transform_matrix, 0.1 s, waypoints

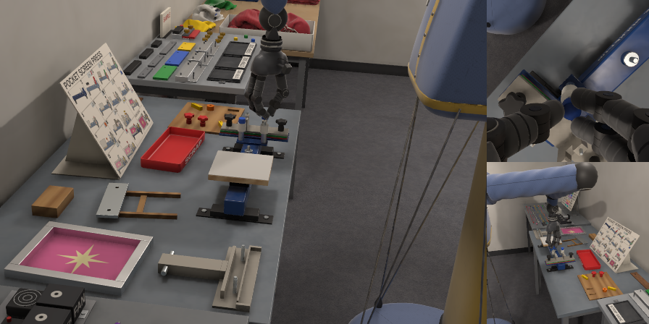R 563 -18 166, 0 0 -100, 78 63 0, 5, tips 0 -15 177, 15 12 178, -15 14 178. Base. Camera 475 1714 801, 8 -90 -42, -99 -11 5
matrix: -0.625 0.781 0.000 0.563 0.781 0.625 -0.003 -0.018 -0.002 -0.002 -1.000 0.166; gripper: 0.005; thumb: 0.000 -0.015 0.177; index: 0.015 0.012 0.178; middle: -0.015 0.014 0.178
base: 0.000 0.000 0.000

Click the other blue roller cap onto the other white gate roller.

matrix: -0.625 0.781 0.001 0.564 0.781 0.625 -0.004 -0.019 -0.004 -0.002 -1.000 0.157; gripper: 0.000; thumb: 0.000 -0.011 0.176; index: 0.015 0.010 0.178; middle: -0.015 0.009 0.176
